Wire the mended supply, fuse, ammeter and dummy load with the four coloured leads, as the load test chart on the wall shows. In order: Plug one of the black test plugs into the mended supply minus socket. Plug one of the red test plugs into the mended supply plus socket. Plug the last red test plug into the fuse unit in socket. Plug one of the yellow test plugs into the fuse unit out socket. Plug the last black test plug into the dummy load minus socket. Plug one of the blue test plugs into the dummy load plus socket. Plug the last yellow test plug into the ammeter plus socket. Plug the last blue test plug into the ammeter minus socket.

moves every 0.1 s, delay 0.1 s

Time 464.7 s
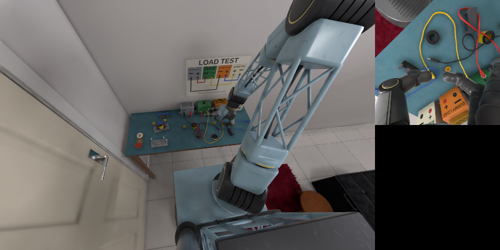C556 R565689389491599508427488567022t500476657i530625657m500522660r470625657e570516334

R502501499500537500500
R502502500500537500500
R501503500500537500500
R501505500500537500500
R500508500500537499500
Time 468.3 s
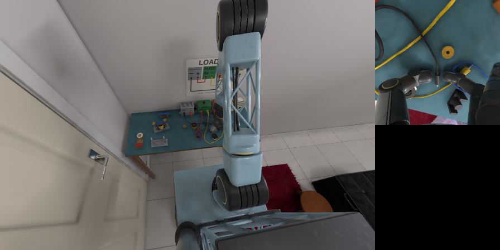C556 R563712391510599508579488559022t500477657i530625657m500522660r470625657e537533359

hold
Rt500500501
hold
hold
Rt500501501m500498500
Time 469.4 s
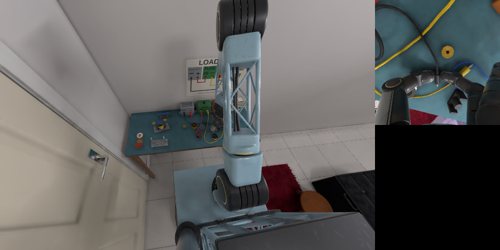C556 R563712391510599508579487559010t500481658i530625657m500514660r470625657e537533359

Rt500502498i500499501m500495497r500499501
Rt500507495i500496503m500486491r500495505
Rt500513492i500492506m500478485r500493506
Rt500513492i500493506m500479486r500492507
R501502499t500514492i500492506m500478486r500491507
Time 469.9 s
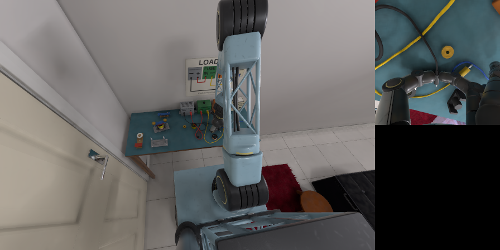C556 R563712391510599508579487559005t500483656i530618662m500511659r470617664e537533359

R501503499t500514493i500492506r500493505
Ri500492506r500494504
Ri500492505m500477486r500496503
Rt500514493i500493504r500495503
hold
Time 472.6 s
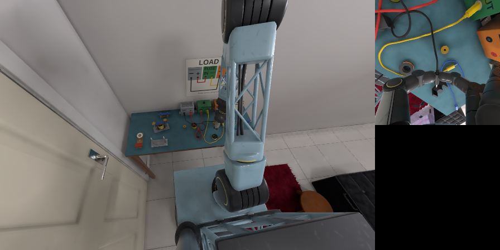C556 R564694392510598515545482587004t500484657i530624658m500512660r470618663e537520342

R505482506505467492500
R506483506505467492500
R505482507505467492500
R506483507505467493500
R506484506505469493500
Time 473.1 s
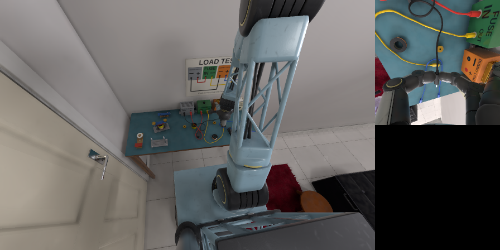C556 R566684396511595529487472595004t500484657i530624658m500512660r470618663e546513332

R506485505505472494500
R504488505504477496500
R504493504502483498500
R504498503501487500500
R502499503501488501500
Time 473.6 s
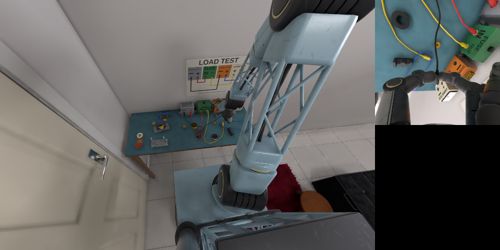C556 R567679399505593537451470582004t500484657i530624658m500512660r470618663e559510326

R502499503501488501500
R503498503500488501500
R502500503500489502500
R502501504500491503500
R502503503500492503500
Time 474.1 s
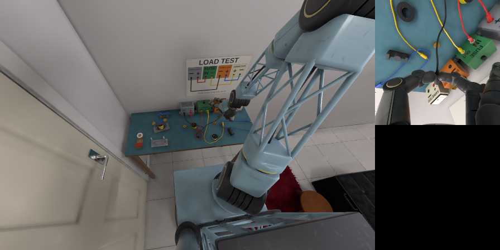C556 R568678401496593538436469570004t500484657i530624658m500512660r470618663e574512324

R502503503499492503500
R501503503499492503500
R502503504499492503500
R502503503500492503500
R502503503500491504500
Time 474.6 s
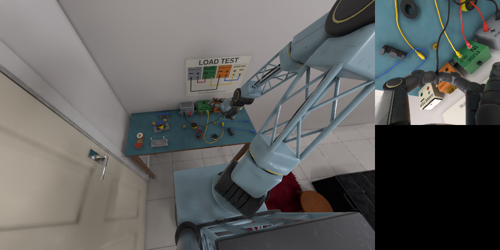C556 R568680402487593535428467561004t500484657i530624658m500512660r470618663e589516322

R502504504499488505500e541515494
R502505507498484506500
R501506509498482506500e548524498
R503507510498479507500e549529500
R503509512497474509500e548536507
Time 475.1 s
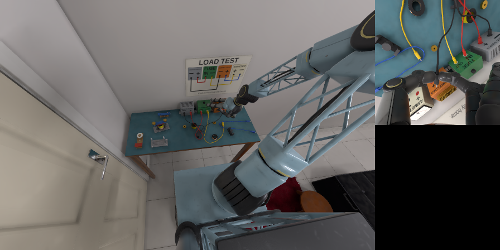C556 R568682406471592526417462541004t500484657i530624658m500512660r470618663e610526322

R503510514496470511500e547542513
R503510515496469511500e543546518
R502512515497471510500e537548522
R501517515497475509500
R501522514497481507500
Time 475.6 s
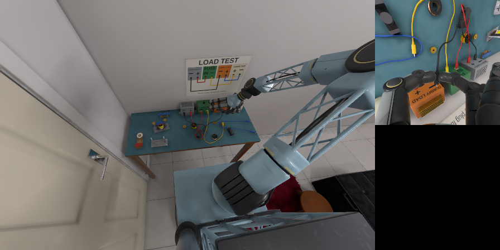C556 R568687412449586500414449500004t500484657i530624658m500512660r470618663e630550332

R500526513498488504500
R499527511499494502500
R499528510
R500527510
R500523508501500500500
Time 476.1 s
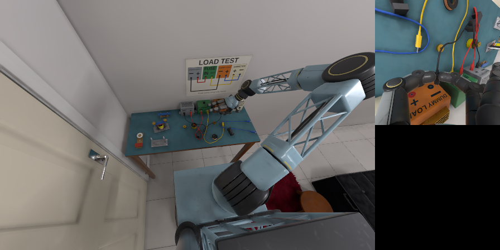C556 R568700418446583492417445491004t500484657i530624658m500512660r470618663e634565343

R500517505
R501509502
hold
hold
hold
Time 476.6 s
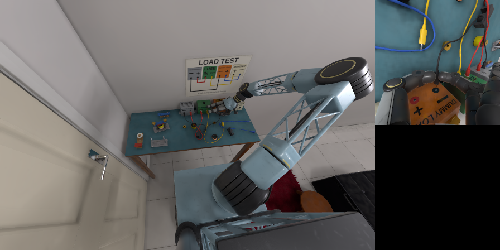C556 R568705420446584492417445491004t500484657i530624658m500512660r470618663e635569346

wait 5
R501501500
R501502502502500500500
R501502503503500500500
R501501504
R500501503501501500500
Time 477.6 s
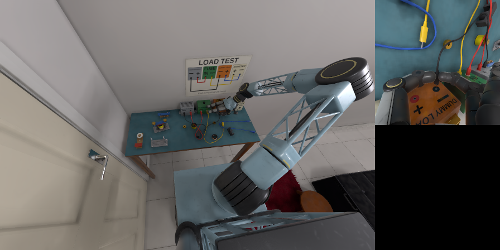C556 R568705421446584494417446489004t500484657i530624658m500512660r470618663e635569346

R500501503
R500501503
R501500503
R501501503
R501500502
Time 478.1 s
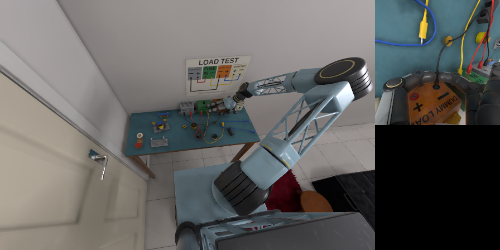C556 R567705423446584495417446490004t500484657i530624658m500512660r470618663e634570346

R501501502
R501500503
R501500503
R500500503
R500501504
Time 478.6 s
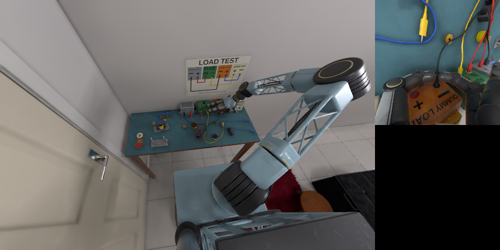C556 R567705424446584495417446490004t500484657i530624658m500512660r470618663e634570347

R500501504
R501501500
hold
hold
hold
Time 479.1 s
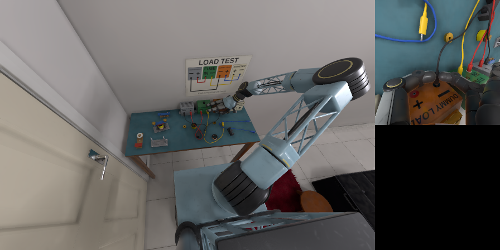C556 R567705424446584495417446490004t500484657i530624658m500512660r470618663e634570347

hold
hold
R501500499
R501500500
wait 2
Rt500507496i500501499m500487493r500503498
Rt500499500i500501500m500499500r500501500
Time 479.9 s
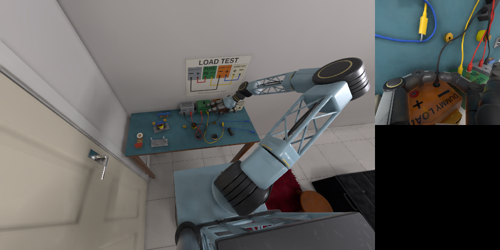C556 R567705424446584495417446490004t500484657i530624658m500512660r470618663e634570347

Rm500501500
Ri500499501r500499501
Rt500500499i500499501m500500499
Rt500499499m500500499
Rt500497500m500501499
Rt500497500m500501499
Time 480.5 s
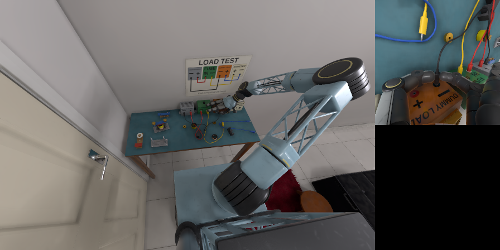C556 R567705424446584495417446490009t500482657i530624658m500514661r470618663e634570347

Rt500499500m500502500r500501499
Rm500502500r500504497
R500503499t500501501i500501499r500505496
R498507498
R498508497r500503497
